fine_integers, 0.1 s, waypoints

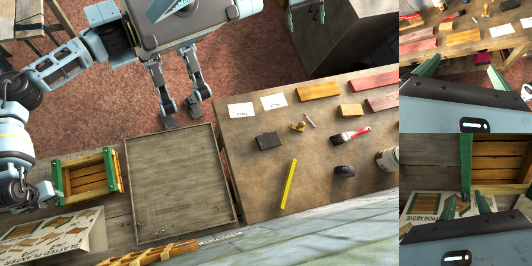R 480 -648 132, 0 1 -100, -4 100 1, 43. L 254 520 183, 81 -11 -58, -39 -84 -39, 110. Base. Camera 730 -250 964, -28 17 -94, 44 90 3
48005,-64831,13167,-579,31401,210,4301,25436,52001,18309,-25224,8171,-13543,11000,0,0,0

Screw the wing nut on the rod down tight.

48813,-64621,13118,-6648,30688,149,4218,25462,52010,18295,-25227,8172,-13538,11000,25,34,6
